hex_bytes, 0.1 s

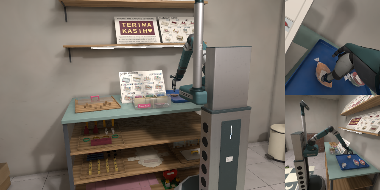R 295 387 1985, -16 98 11, -2 -12 99, 51, tips 15 1 124, 15 92 126, 6 43 74. Base. Camera 466, -1 22 98, 100 3 0

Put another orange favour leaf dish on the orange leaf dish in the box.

7C67DD7EC84580B834776800800800800800800800800800800800800
